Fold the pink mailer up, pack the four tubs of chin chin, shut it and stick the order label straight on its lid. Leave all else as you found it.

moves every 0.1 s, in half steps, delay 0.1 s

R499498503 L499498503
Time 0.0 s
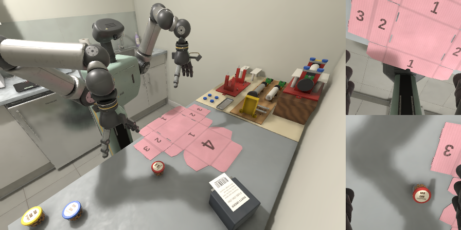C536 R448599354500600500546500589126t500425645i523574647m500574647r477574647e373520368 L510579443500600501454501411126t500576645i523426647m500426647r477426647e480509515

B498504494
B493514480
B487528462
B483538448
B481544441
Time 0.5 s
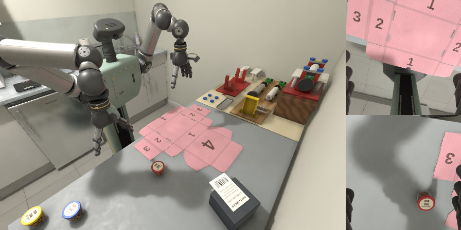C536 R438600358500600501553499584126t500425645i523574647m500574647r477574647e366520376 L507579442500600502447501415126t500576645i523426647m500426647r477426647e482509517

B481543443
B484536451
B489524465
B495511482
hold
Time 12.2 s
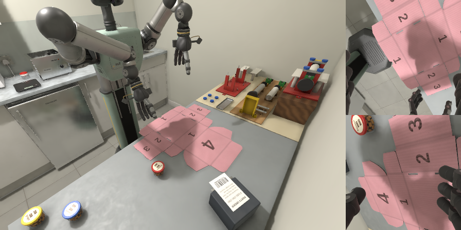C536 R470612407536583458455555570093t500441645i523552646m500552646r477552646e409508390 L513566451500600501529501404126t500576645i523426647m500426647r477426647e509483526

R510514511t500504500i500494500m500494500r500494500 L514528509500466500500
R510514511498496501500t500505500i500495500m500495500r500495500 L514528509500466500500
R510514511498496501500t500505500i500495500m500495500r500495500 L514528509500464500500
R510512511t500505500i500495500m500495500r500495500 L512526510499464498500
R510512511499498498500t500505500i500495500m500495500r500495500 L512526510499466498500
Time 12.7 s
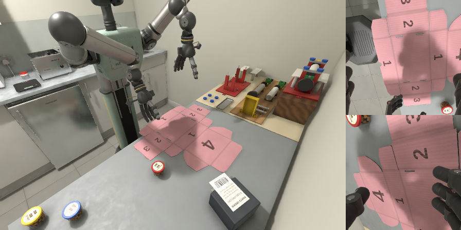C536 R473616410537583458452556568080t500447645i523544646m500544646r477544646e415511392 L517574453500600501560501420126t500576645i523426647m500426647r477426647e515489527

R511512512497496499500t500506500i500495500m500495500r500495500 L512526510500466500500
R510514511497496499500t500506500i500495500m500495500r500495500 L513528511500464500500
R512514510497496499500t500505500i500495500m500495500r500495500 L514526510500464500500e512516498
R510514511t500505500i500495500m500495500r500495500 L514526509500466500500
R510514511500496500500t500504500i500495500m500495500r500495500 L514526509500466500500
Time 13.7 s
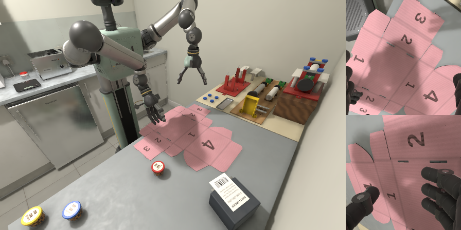C536 R480625415541581458449559563053t500460645i523530646m500530646r477530646e426518396 L525589457500600501597501475126t500576645i523426647m500426647r477426647e524500529

R510514511497496499500t500505500i500495500m500495500r500495500e520508512 L512526510500466500500
R510514511t500505500i500495500m500495500r500495500 L514528510500466500500
R510512511500498500500t500505500i500495500m500495500r500495500 L512532510500464500500
R510514511497496499500t500505500i500495500m500495500r500495500 L510532506499464498500t500498500i500502500m500502500r500502500
R510514511497496499500t500505500i500495500m500495500r500495500 L506540503499464498500t500497501
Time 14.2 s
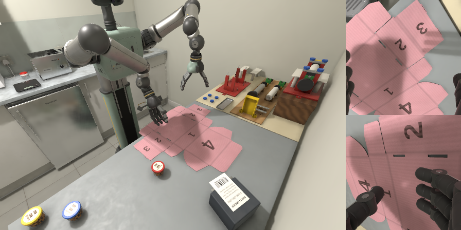C536 R483629417542580458447560560040t500466645i523523646m500523646r477523646e431520398 L529598459500600501600500509126t500576645i523426647m500426647r477426647e529506530

R509514509497496499500t500506500i500495500m500495500r500495500 L504550503500466500500t500491504i500505502m500505502r500505502e512528489
R509512509t500506500i500495500m500495500r500495500 L498560501500466500500t500499500i500501500m500501500r500501500e512532485
R509514509500496500500t500506500i500495500m500495500r500495500 L495568498500464500500t500494502i500503501m500503501r500503501e513538482
R510514511498496501500t500506500i500495500m500495500r500495500 L494572497500466500500t500490502i500505501m500505501r500505501e514546479
R510512511497496499500t500506500i500495500m500495500r500495500 L494572497499466498500t500503498i500499499m500499499r500499499
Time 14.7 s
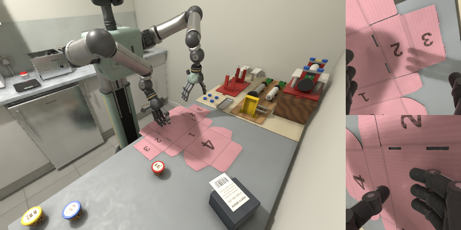C536 R487633420543580458445561557025t500474645i523516646m500516646r477516646e435524401 L530614459499600501591500542121t500569647i523430648m500430648r477430648e532514528

R510512511t500506500i500495500m500495500r500495500 L494574497499464498500t500502499i500499500m500499500r500499500
R509514509500498500500t500506500i500496500m500496500r500496500 L492574497499464498500t500507497i500497499m500497499r500497499
R509514509497496499500t500506500 L492572497500466500500i500498499m500498499r500498499
R509512509497496499500t500506500 L494568497500468500500
R505506506t500506500 L496540500499480498500
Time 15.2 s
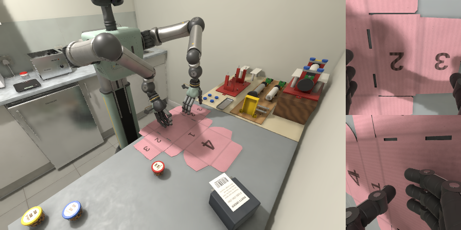C536 R490637422545578457443562554011t500482645i523510647m500510647r477510647e439528404 L529635458499600501572500569125t500572645i523429647m500429647r477429647e536528523

Rt500506500 L496512500
R496498502t500504498i500498499m500498499r500498499
Rt500502500i500499500m500499500r500499500
Rt500501500i500500501m500500501r500500501
Ri500501501m500501501r500501501
R496498497
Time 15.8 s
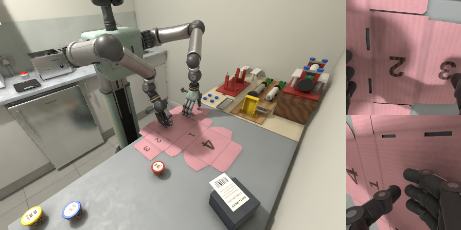C536 R491638423545578458443562554004t500488645i523509647m500509647r477509647e440529404 L528639458500600501568499573126t500572645i523429646m500429646r477429646e536532522

R495498496 L496496502
hold
hold
L497498499
hold
L497502499e497500490
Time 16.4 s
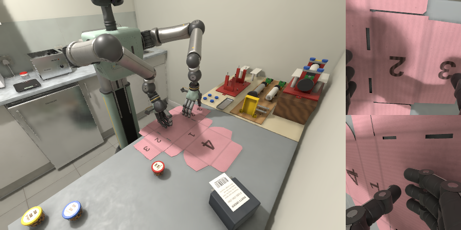C536 R491638422545579458443562554005t500488645i523510647m500510647r477510647e439529404 L528638458500600501568499573126t500572645i523429646m500429646r477429646e536532522

L497512499e497506486
L496518497e498510488
L496520497
L498518496
L498518496
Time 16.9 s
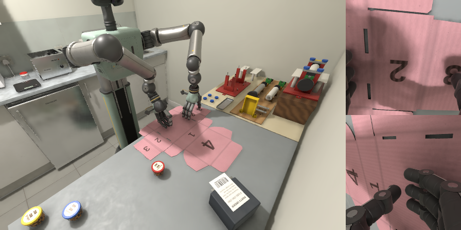C536 R491638422545578458443562554005t500488645i523510647m500510647r477510647e439529404 L528643457500600501568499573126t500572645i523429646m500429646r477429646e536533521

L496514497
L497508495500500500500
L500508487
L502508474
R501502481 L505508466502500499500
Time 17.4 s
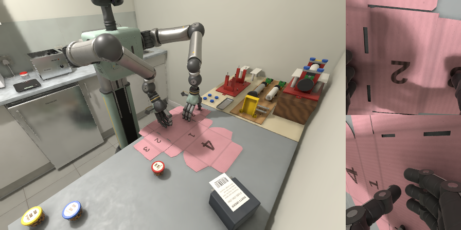C536 R491638422545578458443562554005t500488645i523510647m500510647r477510647e439529404 L529644455499600500568501573126t500574644i523429646m500429646r477429646e536535519

R508502451502500499500 L508508460t500498501
R508500446 L507506465r500501501
R503498471 L501506481m500501501
R500498496 Lt500496502i500501501
Lr500502501
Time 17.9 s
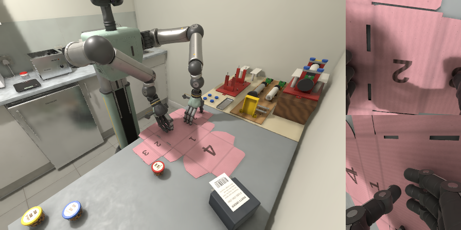C536 R492638413545579458443562554005t500488645i523510647m500510647r477510647e433529398 L530644447499600500568501573126t500575644i523429646m500428646r477428646e534536512

Lt500495502
hold
L496504502m500502501r500503501
L498488501t500495502
L498470501500500500500t500496501i500502500
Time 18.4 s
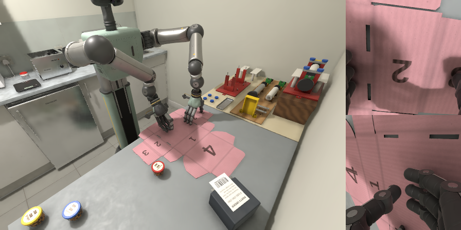C536 R492638414545579458443562554005t500488645i523510647m500510647r477510647e433529398 L530644447499600500568500573126t500573645i523428647m500428647r477428647e534536512

L498460501t500495500i500505500m500505500r500504500
R496498502 L500460500498500501500t500494499i500507499m500507499r500507499
R496508505 L504472498496500505500t500492499i500509499m500509499r500509499e501484511
R496518505500502500500 L509486495493500508500t500491499i500510499m500510499r500510499
R496522505 L512496496491500509500t500493500i500510500m500510500r500510500
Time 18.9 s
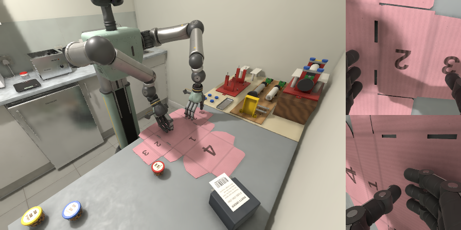C536 R492639414545579458443562554005t500488645i523510647m500510647r477510647e434529398 L531636447497600497568504573108t500564645i523438646m500438647r477439647e534531515

R496522505500504500500 L513498495489500510500t500493500i500511500m500511500r500511500
R494522505 L512498498489500510500t500494500i500511500m500511500r500511500
R496520505500502500500 L512498498489500510500t500493499i500512500m500512500r500511500
R495516503e499522494 L512498496489500510500t500493499i500512500m500512500r500511500
L514498493489500508500t500492499i500512500m500512500r500512500
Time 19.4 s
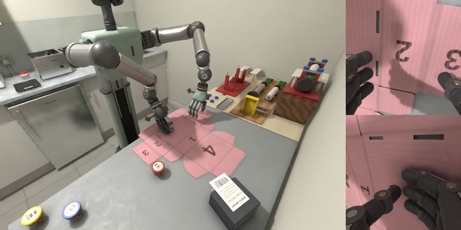C536 R491644415544579457444562555001t500488645i523506646m500506646r477506646e436534399 L535635445487598488567518572081t500554645i523455646m500455647r477455646e536534522

Ri500505501m500505501r500505501 L514500493491500509500t500491500i500512500m500512500r500512500
Ri500507502m500507502r500507502 L513500495491502509500t500490500i500512500m500512500r500512500
Ri500508502m500508502r500508502 L513498495489502510500t500490500i500512500m500512500r500512500
Ri500509503m500509503r500509503 L513496495489500510500t500490500i500510500m500506500r500510500
Ri500509503m500509503r500509503 L512498496489500510500t500489500i500505500m500505500r500505500
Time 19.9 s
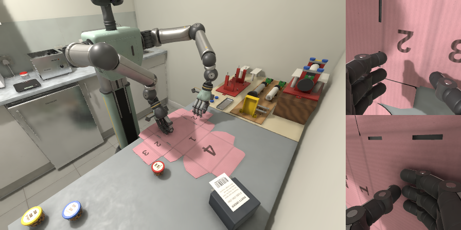C536 R491644415544579457444561556000t500488645i523506645m500506645r477506645e436535398 L539635443478595479566531569052t500542645i523472646m500472647r477472647e538537526

Ri500510503m500510503r500510503 L511498494489500510500t500489500i500503500m500504500r500504500
Ri500510503m500510503r500510503 L513498495491500509500t500488500r500502500
Ri500511503m500511503r500511503 L512498494490500507500t500495499i500503499m500503499r500503499
Rr500511503 L513500495489500508500t500483495i500510497m500510497r500510497
R496514502i500511503m500511503r500511503 L513500495489500510500t500499500i500500501m500501500r500500501
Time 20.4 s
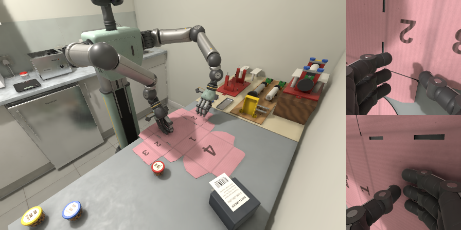C536 R492644415544579457444561556002t500488645i523508646m500508646r477508646e435535398 L542635442470590470563543565034t500529644i523478646m500477646r477478646e539540530

Ri500511503m500511503r500511503 L513498495489500510500t500498501i500498501m500498501r500498501
Ri500511503m500511503 L511498494489500510500
Ri500511503m500512503r500512503 L511498494489500510500
Ri500512504r500512504 L512498494491500509500
Rm500512504 L513500495491500509500
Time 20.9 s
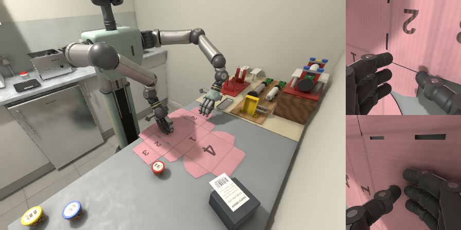C536 R492644415544579457444562556003t500488645i523509646m500509646r477509646e435535398 L546634440461584461558555560030t500525645i523478646m500477647r477478647e540544532

Rr500512504 L512500494489500510500
Rm500512504 L512498494489500510500
Ri500512504r500512504 L511498494489500510500
Rm500512504 L512498494489500508500
L513500495490500507500
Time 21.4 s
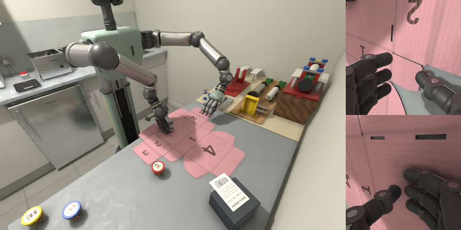C536 R492644415544578457444562555004t500488645i523509646m500509646r477509646e435535398 L549634438453575454552566554030t500525645i523478646m500477647r477477647e540549532

Rr500512504 L512500496491500509500
Ri500512504m500512504r500513504 L511500494489500510500
L511500492489500510500
Ri500513504m500513504 L512498494489500510500
L511500494489500510500
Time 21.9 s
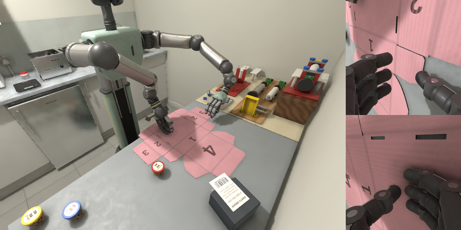C536 R492643415544578457445562555004t500488645i523509646m500509646r477509646e436535398 L553634436447566447546575547030t500525645i523478646m500477647r477477647e539554530

L511500494491500509500
L508504494491500509500
L506510495492500506500
L501518497
L495520496
